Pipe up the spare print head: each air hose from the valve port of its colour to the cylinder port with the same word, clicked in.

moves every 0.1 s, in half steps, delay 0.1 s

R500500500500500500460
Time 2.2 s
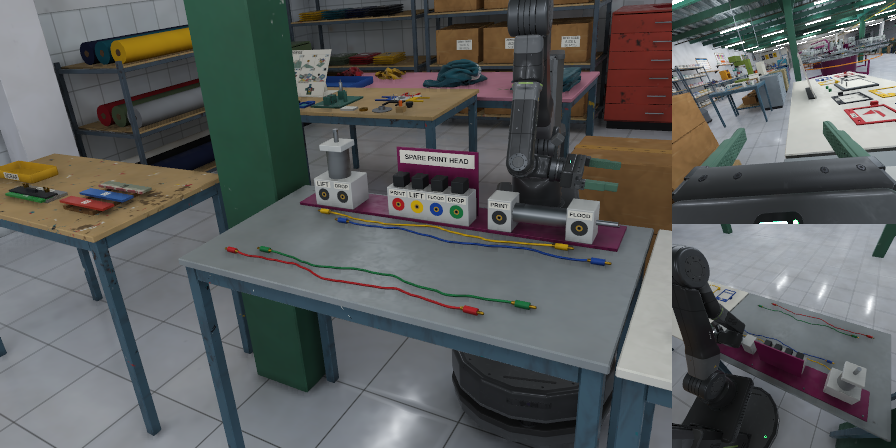C524 R666636590590509456456512411110e618536622

R500496500501498506460
R498492499504496512460
R497488498508494520460
R495486497510492527460
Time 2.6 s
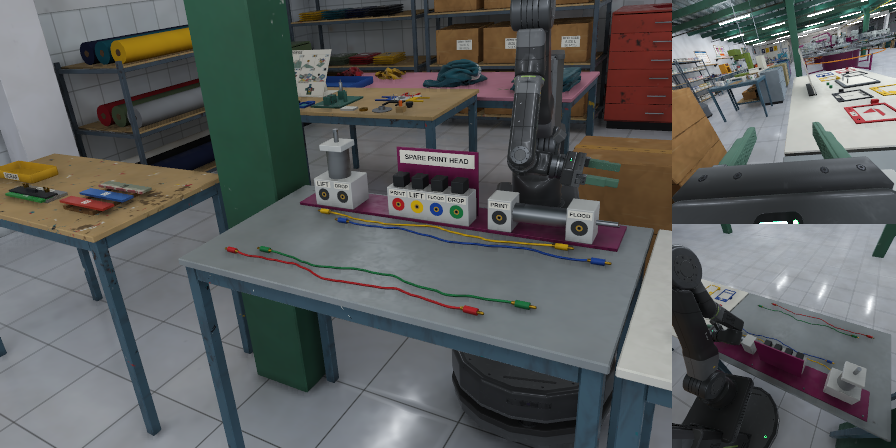C524 R666634590590518459457511410062e624531632

R493484495510492531470
R491486491511494533500
R490486490511494533500
R490488490510492531500
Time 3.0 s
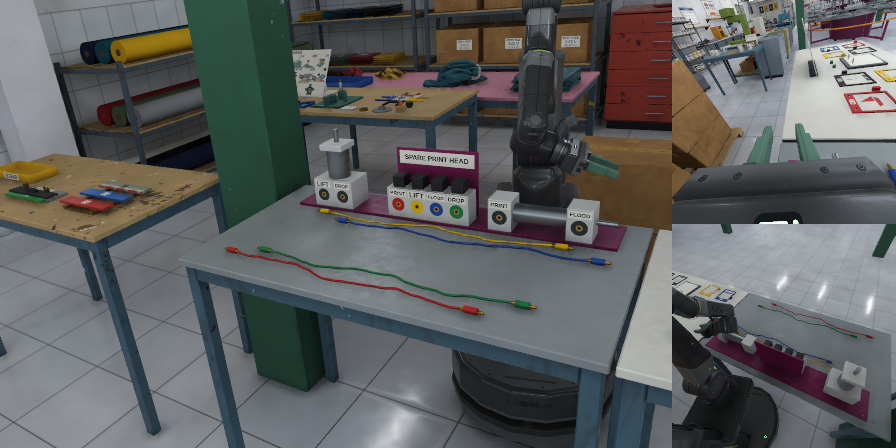C524 R664631588584542467460508409032e635526653

R489490492510492531500
R487490491509494533500
R486490488509494533500
R486490488509494533500
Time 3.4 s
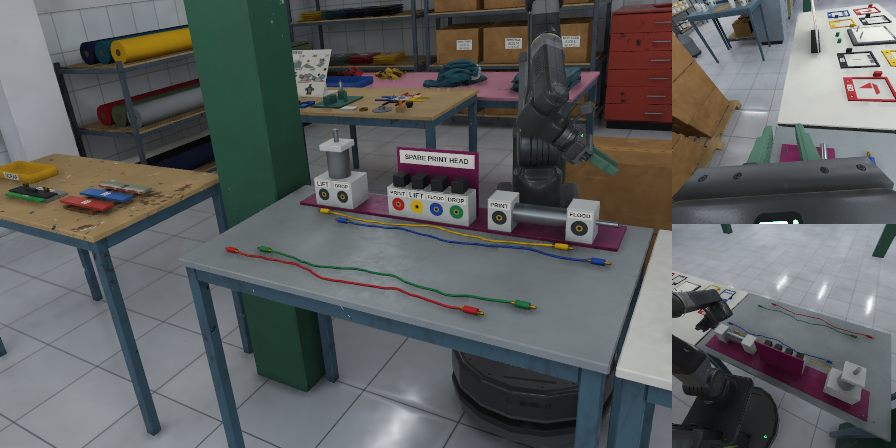C524 R661629586573563475463505407032e639525664

R485492487509494533500
R482492487509494533500
R482494487509494533500
R482496484509494533500
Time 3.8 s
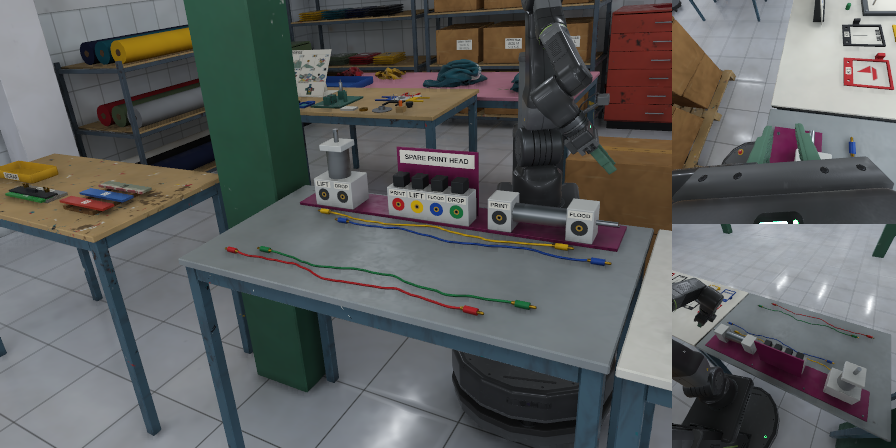C524 R657627583556581482467502406032e639526669

R483496486506496529500
R486496488504496525500
R490496493503498517500
hold
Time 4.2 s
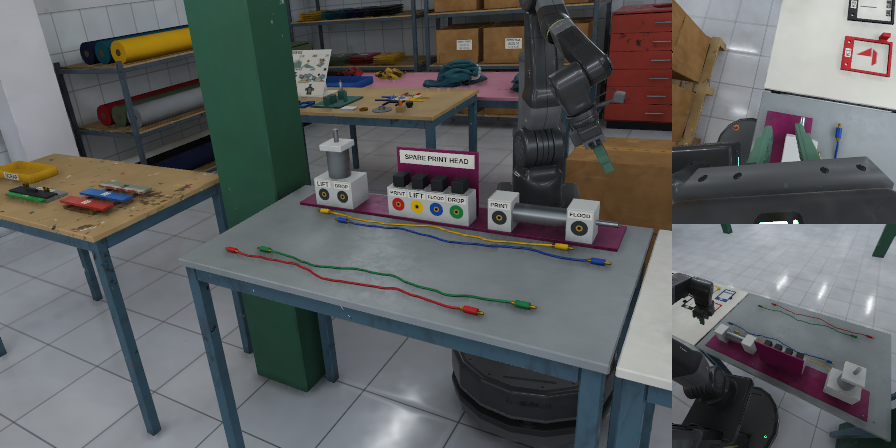C524 R654626580540591487469500405032e639526668

hold
hold
R500500500 B499495494
B496482479
B493469463
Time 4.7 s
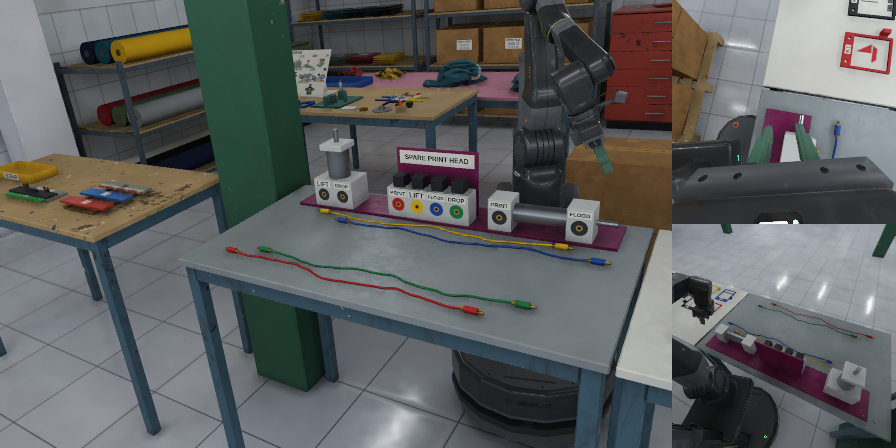C524 R652626580539591487468500405032e636526670

B492463457
B493469464
B496484480
B500490486
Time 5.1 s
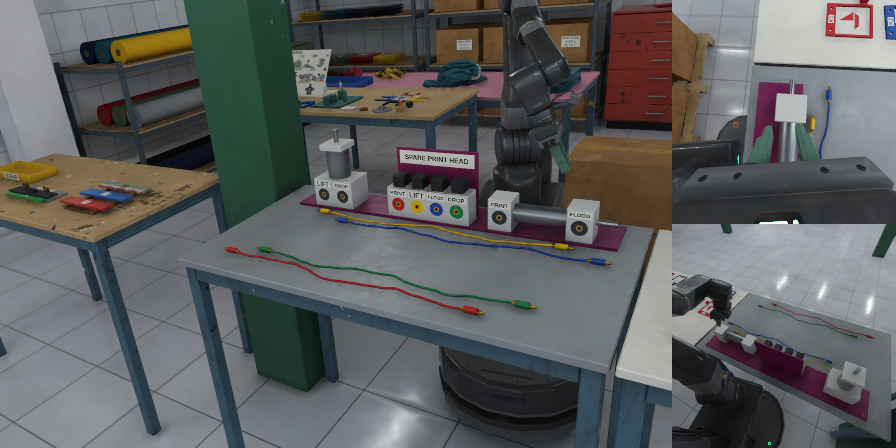C524 R627626589538590482457500410032e624526677

B502481477
B502468463
B502463458
B502471467
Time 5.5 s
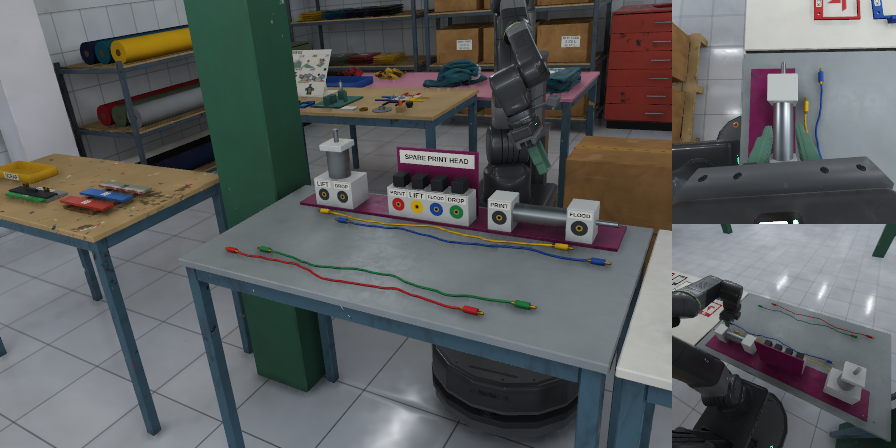C524 R608626594536591478449500414032e613526683

B501486484
hold
hold
hold
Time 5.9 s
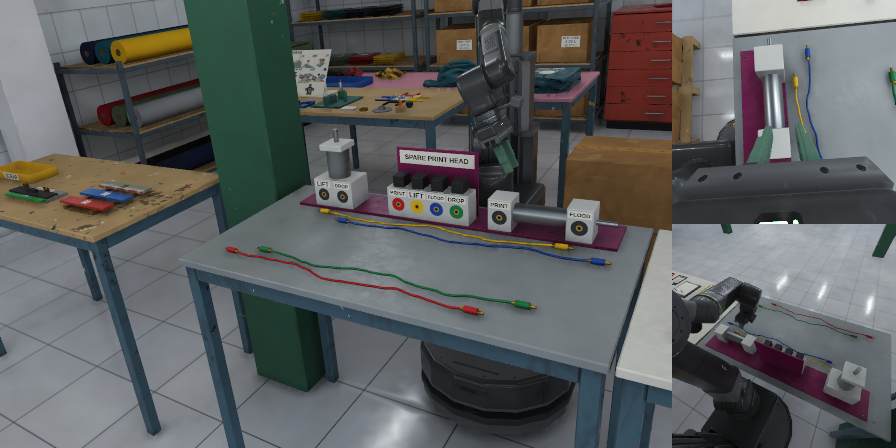C524 R602626595536591477446500416032e609526684

hold
hold
hold
hold
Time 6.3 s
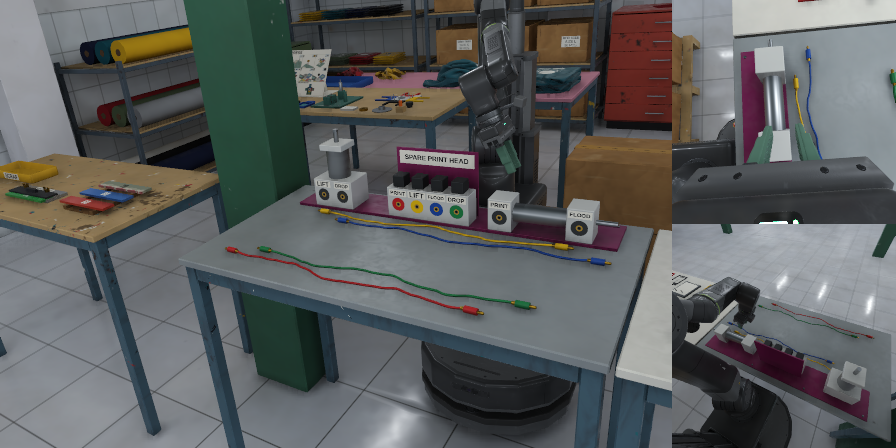C524 R603626595535591477446500416032e609526684

R497500498498490499500
R492500494500480497500
R482500494498472496500
R475500497496468495500
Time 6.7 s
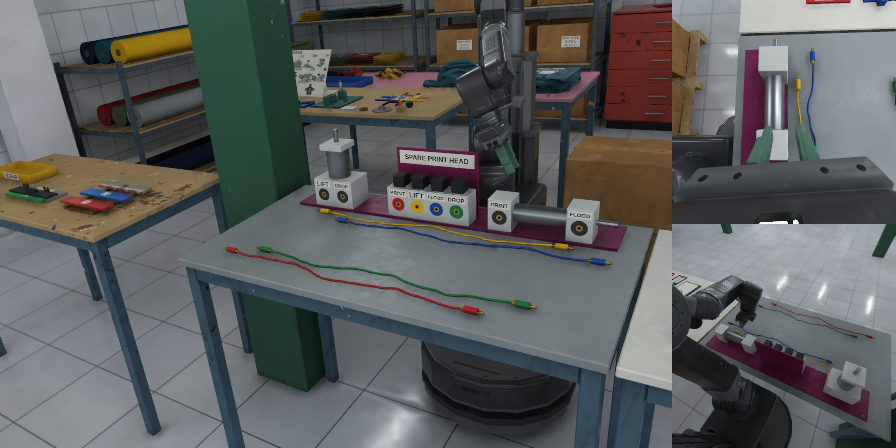C524 R601626595540590482458500409032e608525679

R466502503497466493500
R460504508499464494500
R454504514499464494500
R448506517499464494500
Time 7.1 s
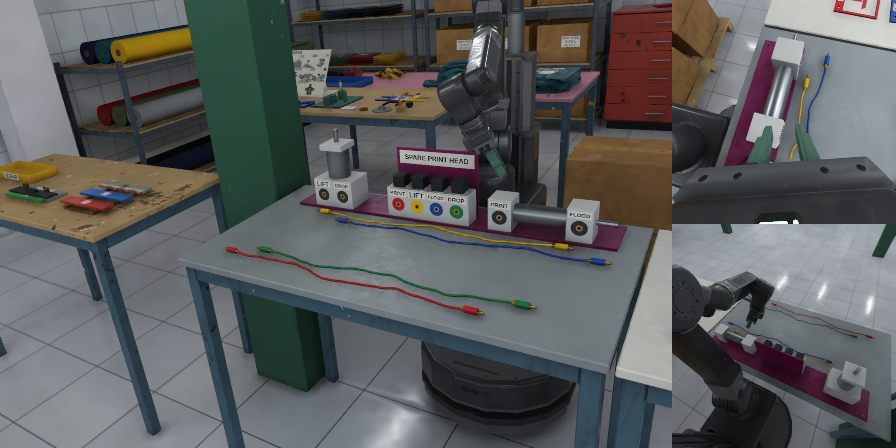C524 R592627596547588492483500401032e605526669

R442508523501464496500
R437508527501464496500
R432508533501464496500
R429510535501464496500
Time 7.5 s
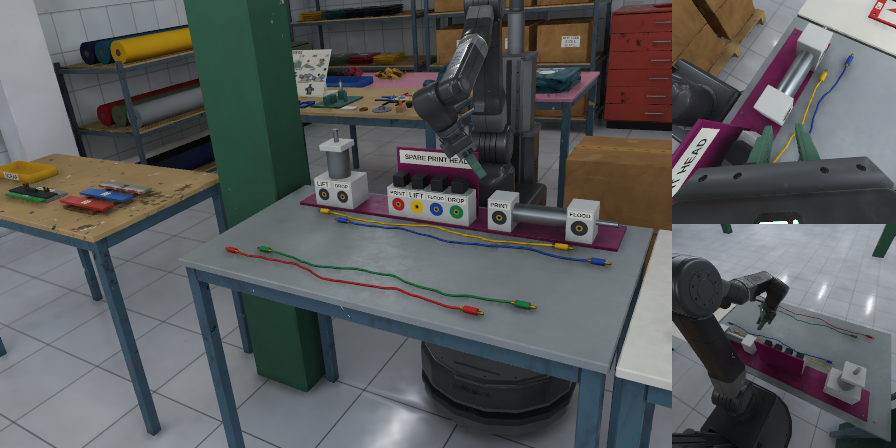C524 R578629602551586505511500401032e598528660

R426510538502462494500
R422512541502462494500
R417512544502464497500
R416514546502464497500
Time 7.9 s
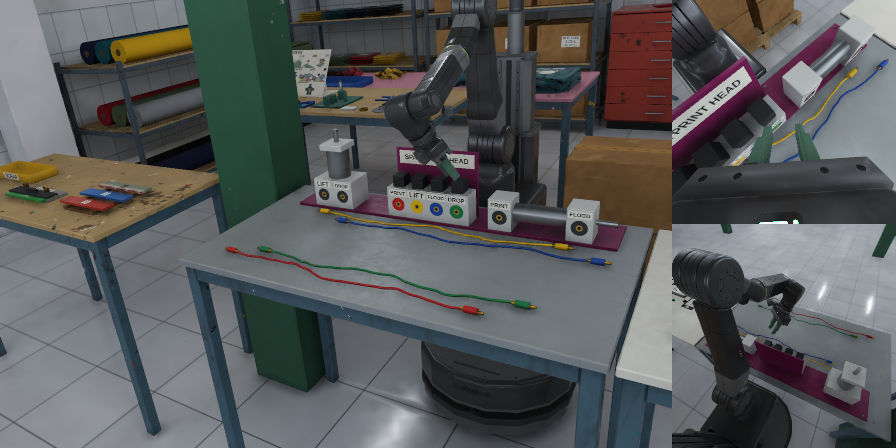C524 R561631610551583521538500407032e588532651

R415514548502464497500
R414516549502464497500
R414516552503464495500
R414518552505462496500
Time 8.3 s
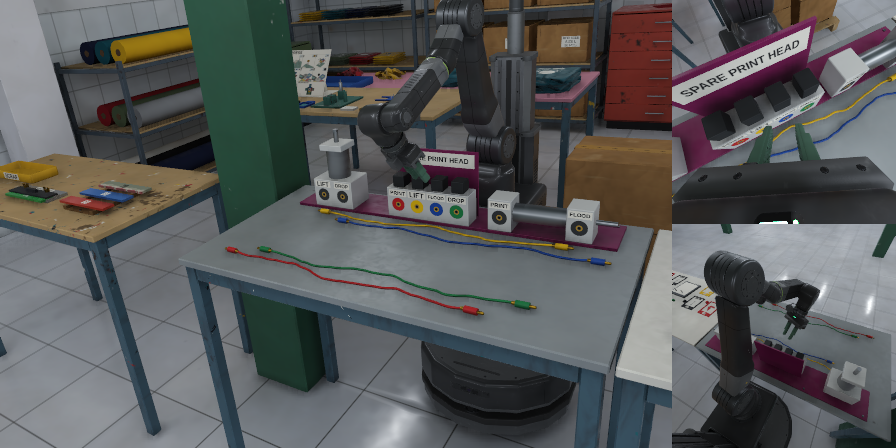C524 R542634621547581535561499421032e577536645

R414520552504462498500
R414520552504464498500
R414520552506464499500
R415522550506462499500
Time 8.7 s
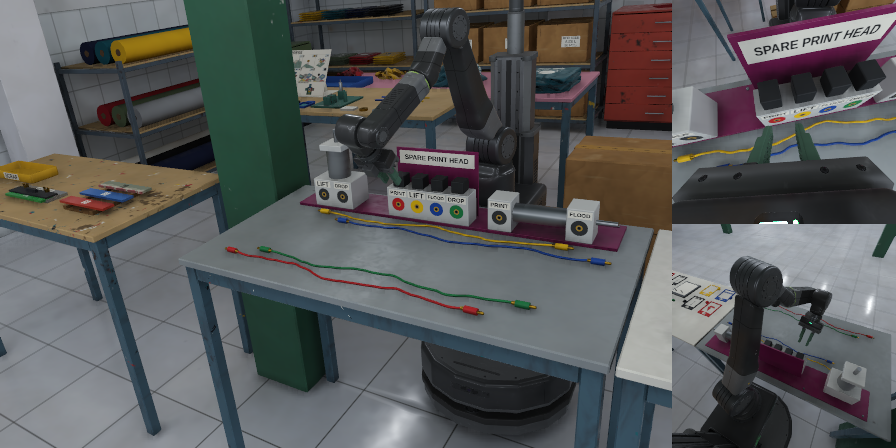C524 R520640633536578552582499443032e566542641

R418522550504462501500
R421524549504462501500
R425524547506462499500
R429526545506462499500
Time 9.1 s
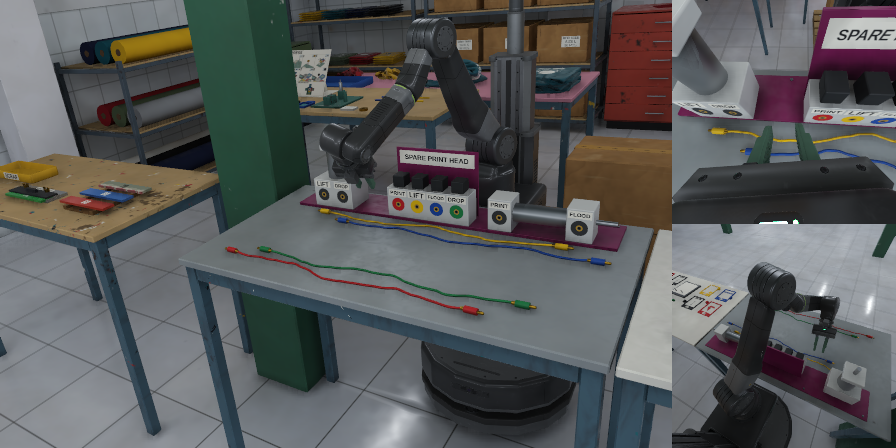C524 R505644642524575561593499465032e558547640

R434526541504462501500
R438528539506464502500
R443528536506464502500
R448530532506462502500
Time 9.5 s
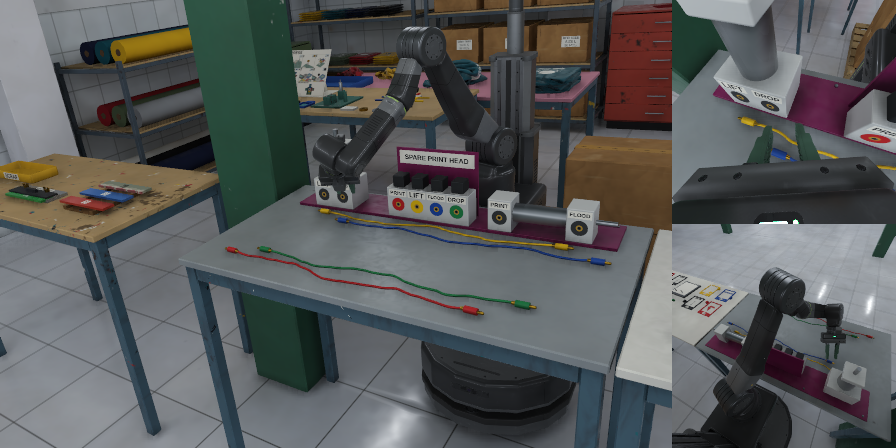C524 R489651652505572570600499494032e552551640

R456530528505462503500
R463530525503462502500
R471532521503462502500
R478532517505464503500
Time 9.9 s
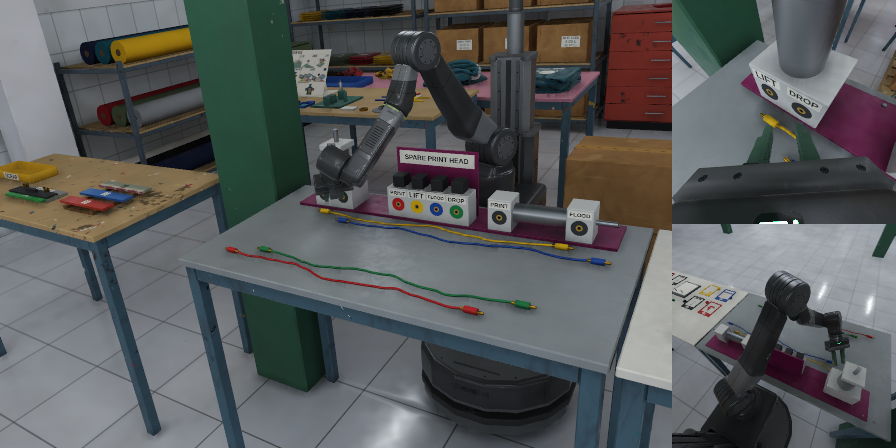C524 R481658657484569571598499522032e549553641

R489526509505470503500
R497520505503476502500
R500510503502486501500
R502502501
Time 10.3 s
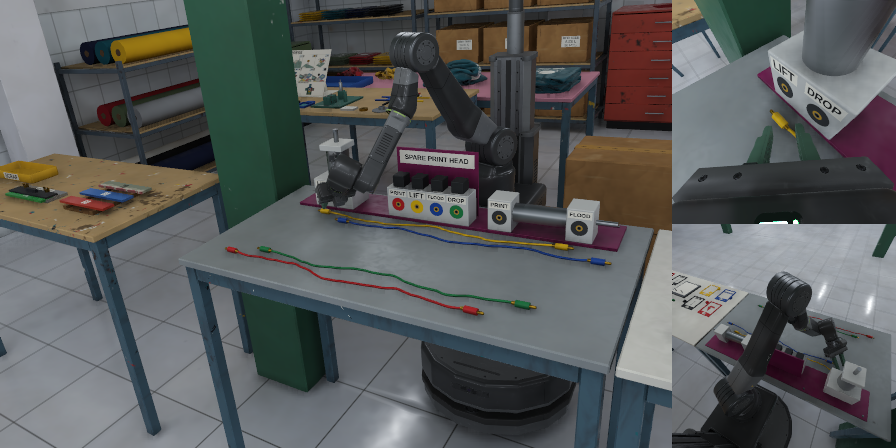C524 R480662658474567569593500536032e548553641

hold
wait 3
R504496501
hold
hold
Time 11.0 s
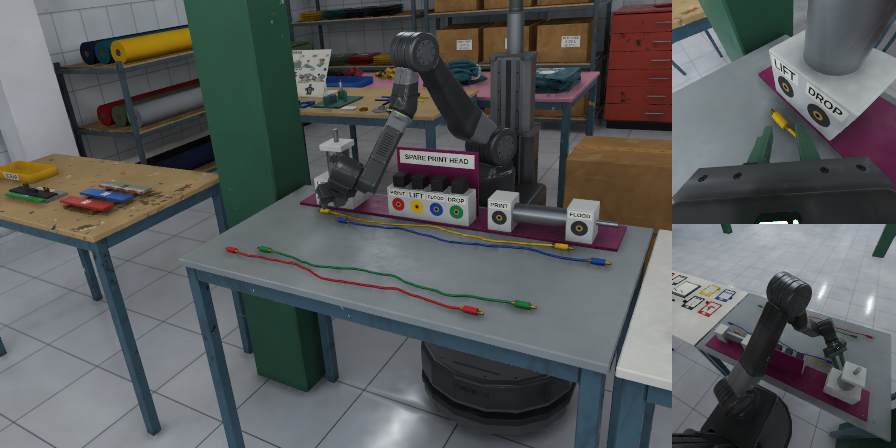C524 R480662658474567569593500536032e549553641

R502498501
hold
R502500504
R496508512500498500500
R489520522500496500500
R486526527
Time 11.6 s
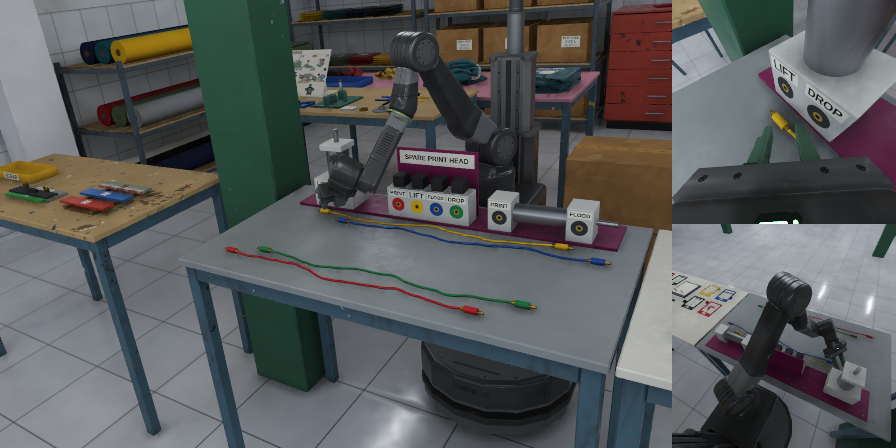C524 R478664661473567569593500537032e547554642

R490526525499498502500
R494522518
R498516513
R499508509
